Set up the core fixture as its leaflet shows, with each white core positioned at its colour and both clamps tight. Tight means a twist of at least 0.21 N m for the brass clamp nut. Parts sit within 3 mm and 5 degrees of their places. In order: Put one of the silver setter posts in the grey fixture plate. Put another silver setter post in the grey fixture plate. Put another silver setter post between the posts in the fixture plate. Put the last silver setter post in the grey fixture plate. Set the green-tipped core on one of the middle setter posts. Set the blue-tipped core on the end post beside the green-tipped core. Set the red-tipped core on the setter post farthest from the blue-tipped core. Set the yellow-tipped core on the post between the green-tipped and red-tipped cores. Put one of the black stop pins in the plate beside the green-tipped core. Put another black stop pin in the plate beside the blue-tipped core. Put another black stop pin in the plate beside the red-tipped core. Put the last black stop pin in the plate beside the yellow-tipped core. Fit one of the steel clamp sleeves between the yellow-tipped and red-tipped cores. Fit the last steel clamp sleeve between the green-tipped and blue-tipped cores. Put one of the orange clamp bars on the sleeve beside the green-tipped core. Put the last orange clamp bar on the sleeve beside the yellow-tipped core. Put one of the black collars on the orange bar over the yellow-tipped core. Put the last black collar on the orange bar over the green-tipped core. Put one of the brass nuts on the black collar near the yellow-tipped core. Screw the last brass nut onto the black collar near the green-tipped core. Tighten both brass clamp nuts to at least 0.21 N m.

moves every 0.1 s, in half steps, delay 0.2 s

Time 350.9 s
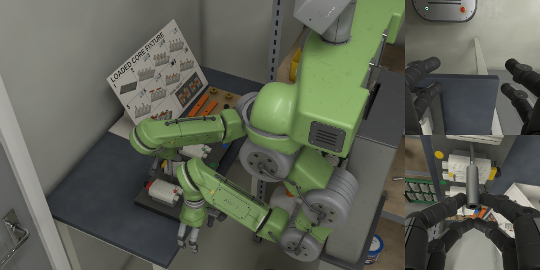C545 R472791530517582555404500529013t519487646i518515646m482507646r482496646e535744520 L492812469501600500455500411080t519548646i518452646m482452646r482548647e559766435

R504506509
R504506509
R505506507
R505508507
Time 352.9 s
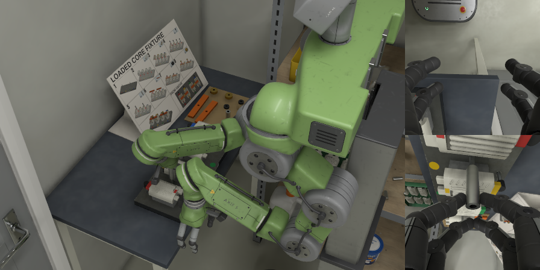C545 R473803532517582555404501529013t519487646i518515646m482507646r482496646e535753521 L492812469500600499455500411080t519548646i518452646m482452646r482548647e559766435

R504546501
R502532500
hold
hold
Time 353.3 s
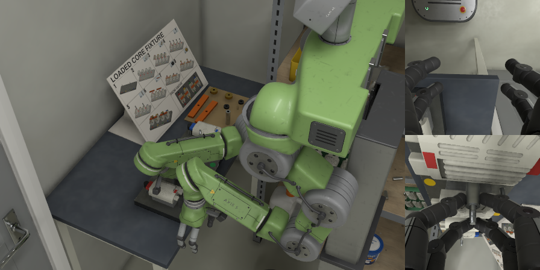C545 R473816532518582555404501529013t519487646i518515646m482507646r482496646e535760521 L492812469500600499455500411080t519548646i518452646m482452646r482548647e559766435

hold
R504498501
Rt500507498i500490497m500490496r500510496
Rt500502499i500497499m500497499r500503499
R502498500t500499500i500501500m500501500r500499500
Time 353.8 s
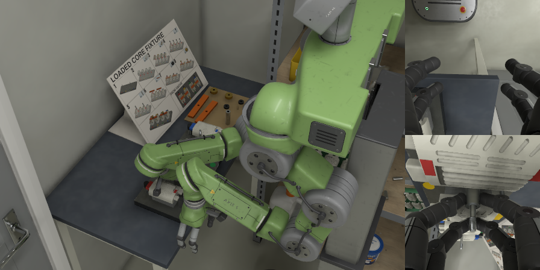C545 R473817532517582555404500529013t519487646i518515646m482507646r482496646e536761521 L492812469500600500455500411080t519548646i518452646m482452646r482548647e559766435

Rt500499500i500501500m500501500r500499500
R502496500t500498500i500502500m500502500r500498500
Rt500498500i500502500m500502500r500498500
R504494501t500494500i500505500m500507500r500493500
R504482501t500489500i500511500m500515500r500482500
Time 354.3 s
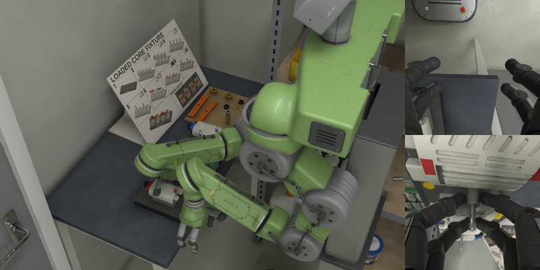C545 R473816532517582555404500529017t519484647i518517647m482509647r482493647e536761521 L492812469500600500455500411080t519548646i518452646m482452646r482548647e559766435

R504464501t500488500i500512500m500517500r500481500
R502442500t500493500i500508500r500485500
R505430505t500498500i500502500
R516436523500504500500
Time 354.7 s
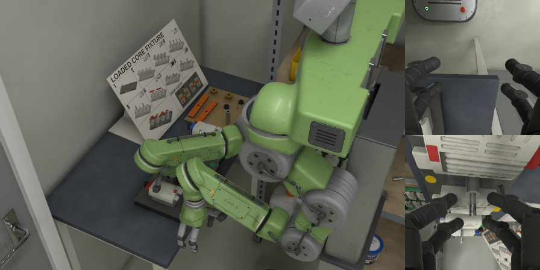C545 R473811532517582554404500529040t519472647i518528647m482523647r482477647e536759521 L492812469501600500455500411080t519548646i518452646m482452646r482548647e559766435

R530456546500508498500
R547480576502512498500
R561496597502516500500
R567504608502518500500
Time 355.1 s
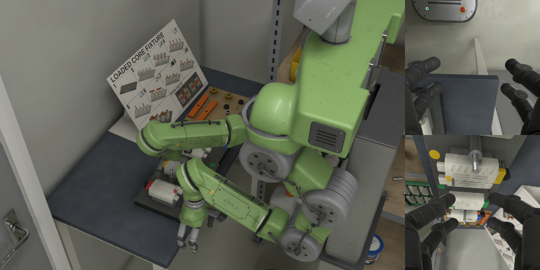C545 R476800538518582554405500532041t519472647i518528647m482528647r482472647e539753523 L492812469501600500455500411080t519548646i518452646m482452646r482548647e559766435

R569506611500518498500
R569508611500518498500
R569508611502518498500
R569506611502518498500
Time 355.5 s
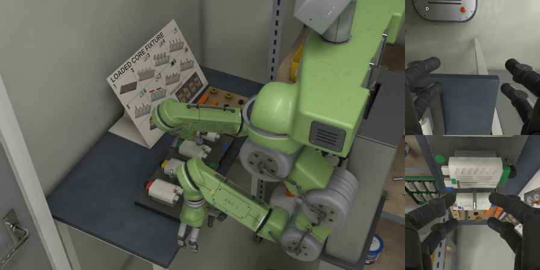C545 R490801561524583551410500543041t519472647i518528647m482528647r482472647e550757532 L492812469501600500455500411080t519548646i518452646m482452646r482548647e559766435

R571508611502518498500
R569508611502518498500
R569508611502516500500
R569508611502516500500
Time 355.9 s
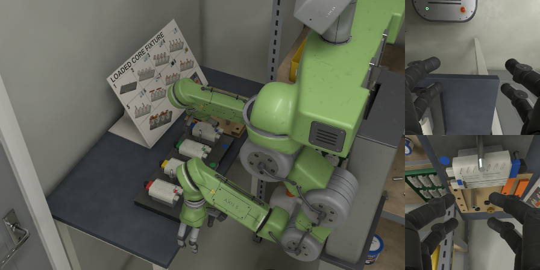C545 R502802581530583548415500553041t519472647i518528647m482528647r482472647e559761538 L492812469501600500455500411080t519548646i518452646m482452646r482548647e559766435

R565512606502516498500
R553526587502514498500
R539542564502510500500
R522548535502506500500
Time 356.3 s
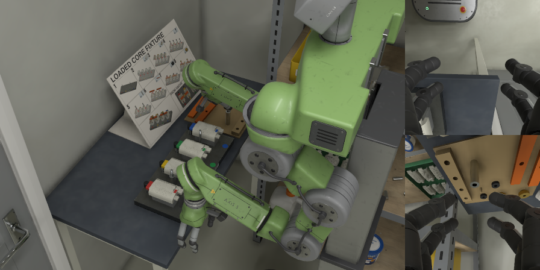C545 R516804603536583544422500563041t519472647i518528647m482528647r482472647e562765543 L492812469500600500455500411080t519548646i518452646m482452646r482548647e559766435

R510542512
R504526501
hold
hold
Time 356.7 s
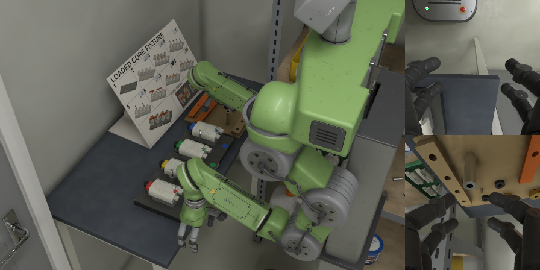C545 R521814612539582542426501567041t519472647i518528647m482528647r482472647e562770546 L492812469500600499455500411080t519548646i518452646m482452646r482548647e559766435

hold
R502514498t500505500i500494500m500495500r500505500
R503530496
R503532496t500505500m500495500r500505500
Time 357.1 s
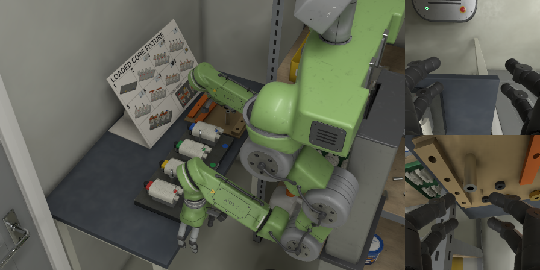C545 R522814612538582542426500567041t519472647i518528647m482528647r482472647e563770546 L492812469500600499455500411080t519548646i518452646m482452646r482548647e559766435

R503524496t500505500i500494500m500495500r500505500
R502512498t500505500i500495500m500495500r500505500
R502504498t500505500i500494500m500495500r500505500
Rt500505500i500494500m500495500r500505500
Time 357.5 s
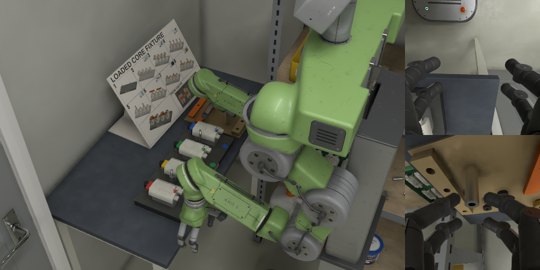C545 R522821612538582542426500567026t519479647i518521647m482521647r482478647e563772545 L492812469500600499455500411080t519548646i518452646m482452646r482548647e559766435

Rt500505500i500494500m500495500r500505500
Rt500505500i500494500m500495500r500505500
Rt499500500i500499500m500495500r500505500
Rm500495500r500505500
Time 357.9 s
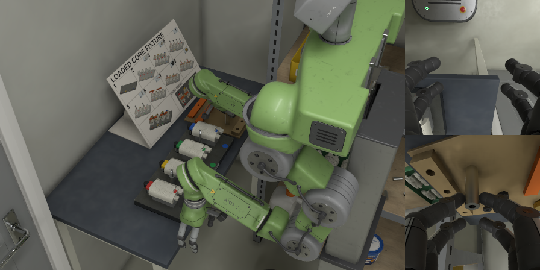C545 R522821612538582542426500567016t519484647i518516647m482516647r482484647e564773545 L492812469500600499455500411080t519548646i518452646m482452646r482548647e559766435

Rt500500499m500495500r500505500
Ri500499499m500495500r500505500
Rm500494500r500505500
Rm500495500r500505500
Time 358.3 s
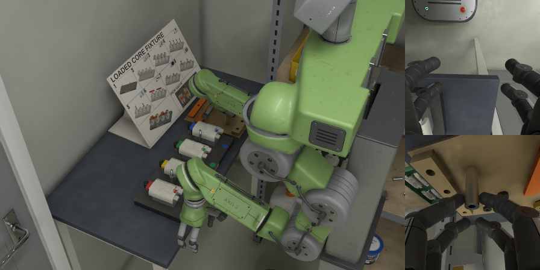C545 R522821612538582542426500567016t518484647i518516647m482510647r482490647e564773545 L492812469500600499455500411080t519548646i518452646m482452646r482548647e559766435

Rt500504499i500493498m500496498r500504498
Rt500507498i500488496m500492495r500509495
Rt500510496i500484494m500488493r500512493
Ri500486494
